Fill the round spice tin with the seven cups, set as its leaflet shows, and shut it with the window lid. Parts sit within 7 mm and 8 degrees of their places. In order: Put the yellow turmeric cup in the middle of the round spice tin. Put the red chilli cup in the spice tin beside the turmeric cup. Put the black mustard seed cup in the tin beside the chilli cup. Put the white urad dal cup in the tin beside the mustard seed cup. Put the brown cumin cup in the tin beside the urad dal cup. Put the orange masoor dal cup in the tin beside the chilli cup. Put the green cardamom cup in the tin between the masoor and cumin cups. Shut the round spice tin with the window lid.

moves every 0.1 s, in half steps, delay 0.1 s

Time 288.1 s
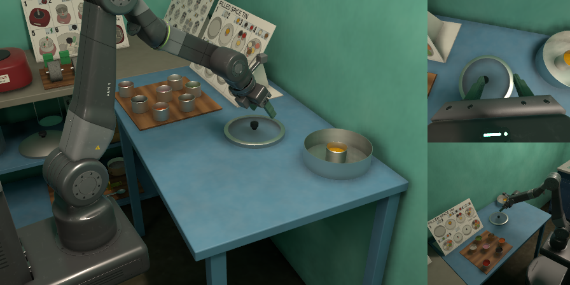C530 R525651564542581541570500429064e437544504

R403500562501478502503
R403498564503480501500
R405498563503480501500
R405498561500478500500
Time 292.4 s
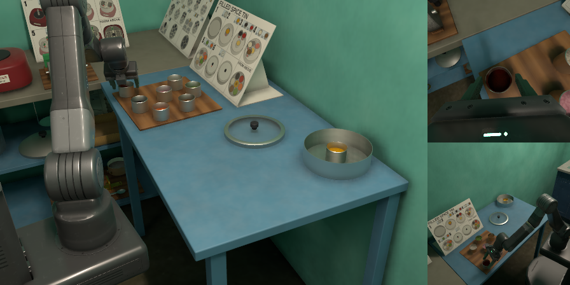C530 R411665644496581559600500507073e405558539

R499498498502500499460
R499498498500500500490
R500498500500500500490
R502498499500500500490
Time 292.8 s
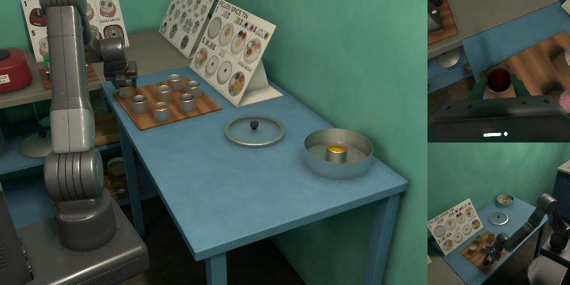C530 R411665644496581559600500507056e404558539

hold
hold
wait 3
R499482498
R501460497
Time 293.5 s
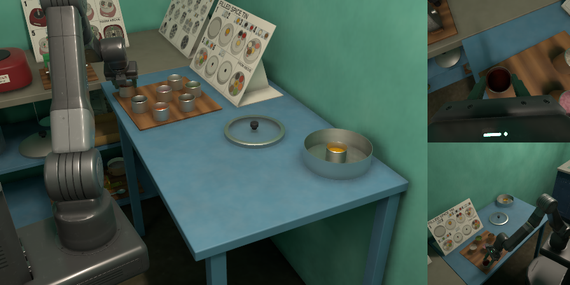C530 R411664644496581559600500507056e405557539

R506430493
R519414488500504500500
R547430468500512500500
R577462451500520500500
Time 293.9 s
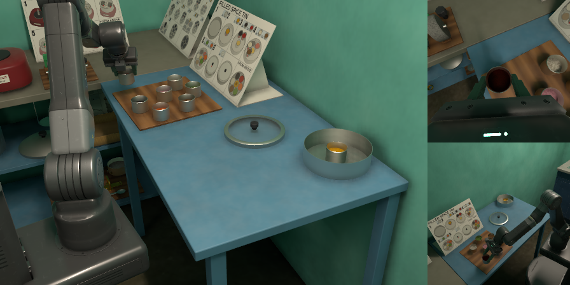C530 R416649641498581559600500503056e407551529

R594486441500524500500
R597496438500524500500
R597500438500524500500
R597502438500524500500
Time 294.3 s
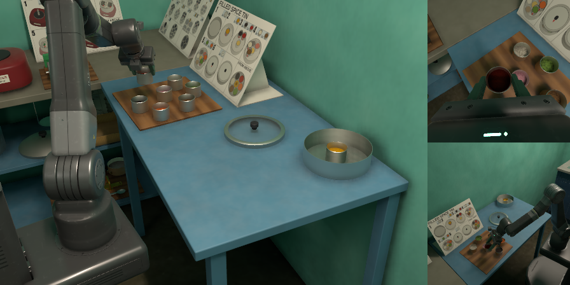C530 R437647628508581558599500485056e413547521

R597502436500524500500
R597500436499524498500
R595498439499524498500
R595500439500526500500
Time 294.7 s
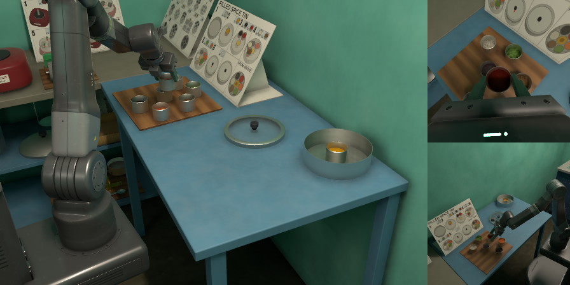C530 R458648615519581556595500468056e418545514

R597502436500526500500
R597500436499524498500
R597500436501524497500
R597500436500524500500
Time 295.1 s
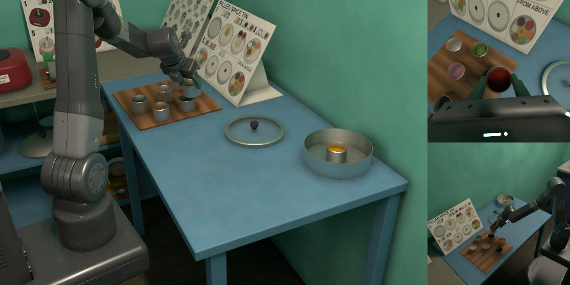C530 R479648601529581551587500451056e423544510

R597500436500524500500
R597500436500524500500
R596500434499524498500
R597500436499524498500
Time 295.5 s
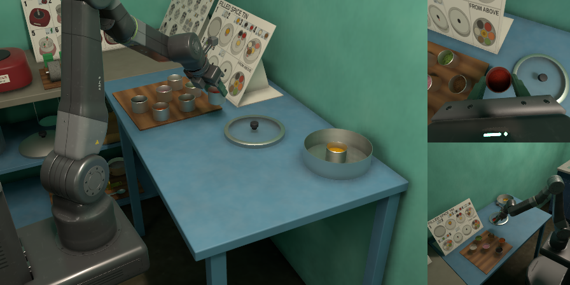C530 R500648587537581546577500436056e429544508

R595500437500526500500
R595500437500526500500
R594500435499524498500
R594500435499524498500
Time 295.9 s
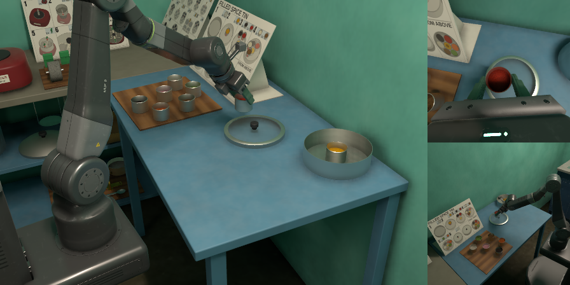C530 R521649574545581538564500423056e436545507

R595500437500524500500
R597500436500524500500
R594500435499524498500
R594498435499524498500
